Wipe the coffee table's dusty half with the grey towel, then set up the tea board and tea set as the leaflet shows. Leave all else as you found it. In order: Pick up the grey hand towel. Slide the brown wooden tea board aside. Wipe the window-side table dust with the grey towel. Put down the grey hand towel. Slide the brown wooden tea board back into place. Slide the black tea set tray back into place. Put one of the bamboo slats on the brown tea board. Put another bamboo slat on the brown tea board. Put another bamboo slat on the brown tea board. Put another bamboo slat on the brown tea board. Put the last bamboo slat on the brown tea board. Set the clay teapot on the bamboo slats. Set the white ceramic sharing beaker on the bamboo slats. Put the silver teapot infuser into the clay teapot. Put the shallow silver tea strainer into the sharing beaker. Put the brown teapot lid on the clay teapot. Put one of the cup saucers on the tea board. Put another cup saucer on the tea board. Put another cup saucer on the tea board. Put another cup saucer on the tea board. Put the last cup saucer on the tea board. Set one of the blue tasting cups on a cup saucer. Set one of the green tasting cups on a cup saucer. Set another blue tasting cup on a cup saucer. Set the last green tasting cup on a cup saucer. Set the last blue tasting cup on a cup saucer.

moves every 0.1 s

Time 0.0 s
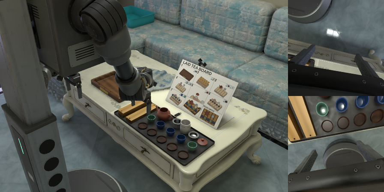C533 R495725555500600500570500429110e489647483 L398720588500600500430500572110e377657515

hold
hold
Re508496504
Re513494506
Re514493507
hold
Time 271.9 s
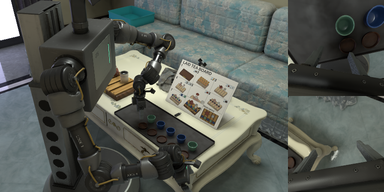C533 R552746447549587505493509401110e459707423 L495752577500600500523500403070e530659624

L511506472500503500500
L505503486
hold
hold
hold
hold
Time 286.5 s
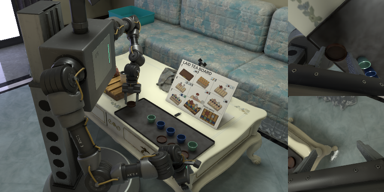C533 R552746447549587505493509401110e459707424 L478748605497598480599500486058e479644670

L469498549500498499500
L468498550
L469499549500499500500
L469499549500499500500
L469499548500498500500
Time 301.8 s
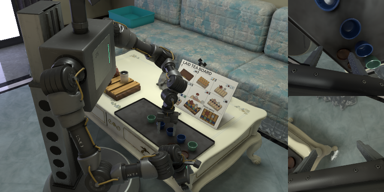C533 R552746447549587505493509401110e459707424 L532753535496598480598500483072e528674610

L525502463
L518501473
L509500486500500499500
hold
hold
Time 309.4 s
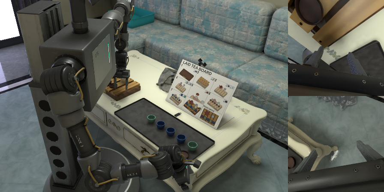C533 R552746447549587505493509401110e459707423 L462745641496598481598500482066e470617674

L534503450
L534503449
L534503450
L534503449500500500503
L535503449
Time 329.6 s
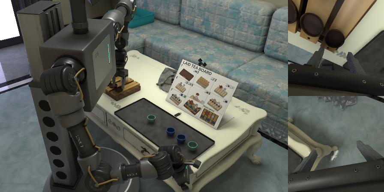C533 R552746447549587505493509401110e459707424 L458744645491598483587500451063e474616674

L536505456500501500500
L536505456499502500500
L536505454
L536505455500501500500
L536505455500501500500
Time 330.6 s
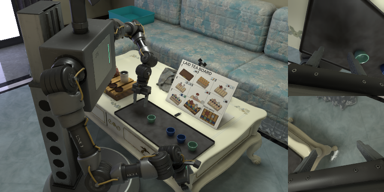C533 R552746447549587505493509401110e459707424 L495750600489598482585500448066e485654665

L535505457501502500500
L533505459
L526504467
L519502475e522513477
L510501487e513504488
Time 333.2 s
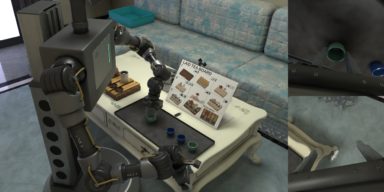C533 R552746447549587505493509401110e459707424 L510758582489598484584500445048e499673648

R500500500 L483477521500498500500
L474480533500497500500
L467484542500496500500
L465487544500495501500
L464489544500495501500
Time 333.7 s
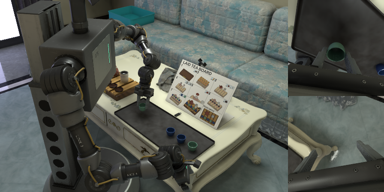C533 R552746447549587505493509401110e459707424 L495749600490598483587500451048e487657663

L465490544499495500500
L465491545499495500500
L465491544500496500500
L465491544500496500500
L464491545500495500500
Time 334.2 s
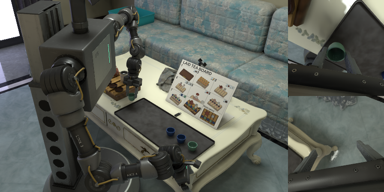C533 R552746447549587505493509401110e459707424 L477745622492598482591500458048e476630673

L465492546500495500500
L465492544500496500500
L465492545500496500500
R500500501 L464493545500495499500
L464494545500495499500
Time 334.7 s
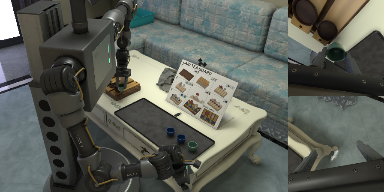C533 R552746447549587505493509401110e459707424 L459741644493598482594500466048e475613673

L464494545500495500500
L465495544500495500500
L465496544500495500500
L464496545500496500500
L464497545500496500500
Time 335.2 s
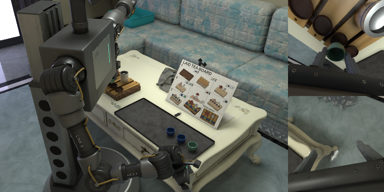C533 R552746447549587505493509401110e459707424 L441739667495598481596500473048e473614673

R500500499 L465498544500495500500
L465500544500494500500
L466503543501495500500
L468507540501496500500
L477512528
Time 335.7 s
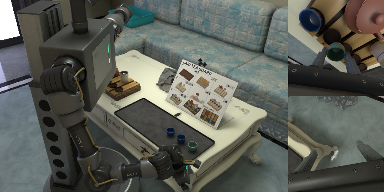C533 R552746447549587505493509401110e459707424 L424740688496598480598500481048e467629675

L485515517
L494511508
L498505503
hold
hold
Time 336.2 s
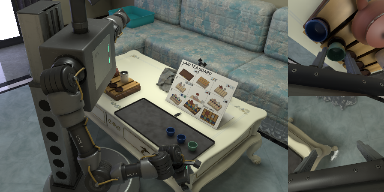C533 R552746447549587505493509401110e459707424 L422744691496598481598500482048e462636674

L500504500
L500508500
L500510500
L500509500
L500506500
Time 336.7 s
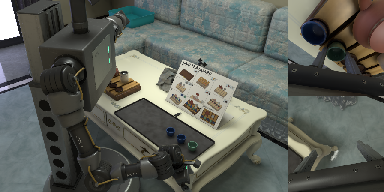C533 R552746447549587505493509401110e459707424 L422748691496598481598500481048e461639674

hold
hold
L500500500500500500511
hold
L500499500
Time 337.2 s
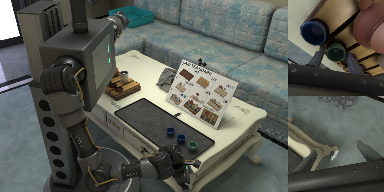C533 R552746447549587505493509401110e459707424 L422748691496598481598500481059e461639674

L500497500
L500488500
L501477499
L504466495
L509464488
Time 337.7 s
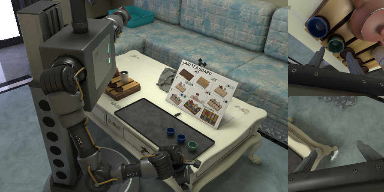C533 R552746447549587505493509401110e459707424 L423738690496598481598500481059e464632675

L519483477499501500500
L529506465498502500500
L534517458498504500500
L536513456498504501500
L536508455498504501500
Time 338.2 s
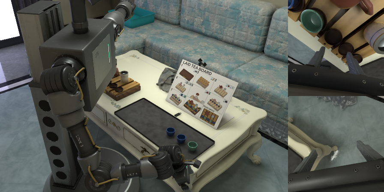C533 R552746447549587505493509401110e459707424 L438740672495598479597500477059e472619674

L537505454498504501503e503482498
L536504455498504501500e503487498
Re501499498 L536504456498504501500e502492499
L536504456499503501500
L537504455499503500500
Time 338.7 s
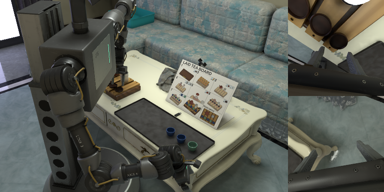C533 R552746447549587505493509401110e459707423 L457742649492597478596501471062e473613673

L537504454498504500500
L537504455498504501500
L536504456499503501500
L536505455499503501500
L536504455498504500500
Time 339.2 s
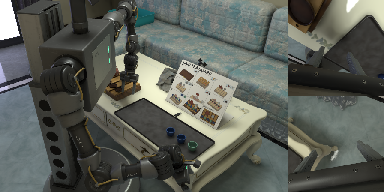C533 R552746447549587505493509401110e459707423 L475744626490596476593501464062e475621674

L537504455498504500500
L537504454499503501500
L536505455499503501500
L536504456499504501500
L536504455499504500500
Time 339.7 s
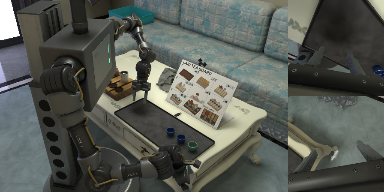C533 R552746447549587505493509401110e459707423 L494746604488596474591501458062e480643670

L536504456499504500500
L536505455499504501503
L536504455499503501500
L537504455499503501500
L537504455499504500500e538528461
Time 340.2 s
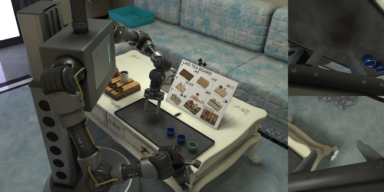C533 R552746447549587505493509401110e459707423 L512749581485595473588501453065e496665655

L536504455499504500500e539522459
L536504455499504500500e541513458
L536504455499503501500e542506457
L536504456499503500500e540501457
L533504460499503500500e532502458
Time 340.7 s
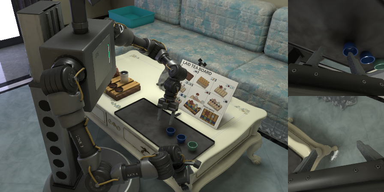C533 R552746447549587505493509401110e459707423 L529751561482594472585500448065e516671633

R500499501 L526503469499503500500
L518501477
L510501488
R500500500
hold
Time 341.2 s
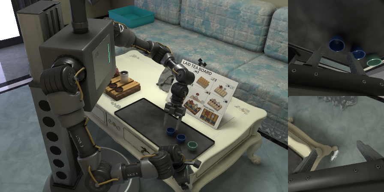C533 R552746447549587505493509401110e459706423 L537752551481594471584500446065e523672622

R500500499 L499500500
hold
L499505499
L499513500
L499520500
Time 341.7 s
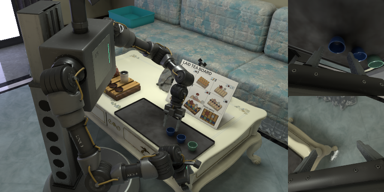C533 R552746447549587505493509401110e459706423 L537755551481594471584500446065e523673622

L500521501
L499516500
L500507500
L500502500500500500481
hold
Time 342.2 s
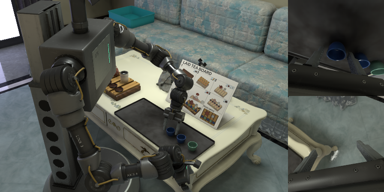C533 R552746447549587505493509401110e459706423 L537760551481594471584500446065e522676620

hold
hold
hold
hold
L497490503
L492481509
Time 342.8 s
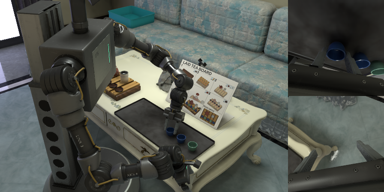C533 R552746447549587505493509401110e459706423 L536759551481594471584500446048e521675621

L483478522500499500500
L473482534500498500500
R500499501 L467487543500496500500
L465490544499495500500
R499500500 L464492544500496500500
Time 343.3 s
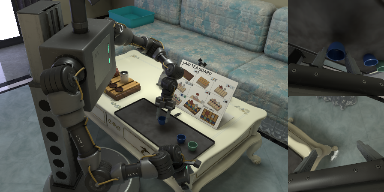C533 R552745447549587505493509401110e459706423 L524751567483594470587500450048e511669641

R499500499 L464494543500496501500
L465494543500496501500
L464494544500496501500
R500500500 L464494544499496500500
L464495544499496500500
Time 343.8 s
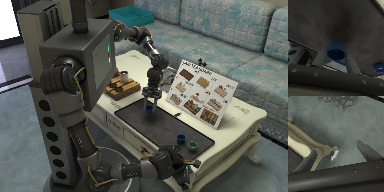C533 R552746447549587505493509401110e459706423 L505748589485594469590500456048e493656661

L464495545500496500500
L465494545500497500500
L465494544500497500500
L464494544500496500500
L464495544500496500500
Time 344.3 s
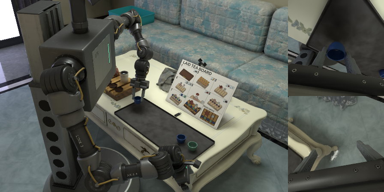C533 R552746447549587505493509401110e459706423 L487745612487594469593500462048e478634672

L464494545500496500500
L465494545500496500500
L464494545500496500500
L464495544500496500500
L464495544500496500500e493481500
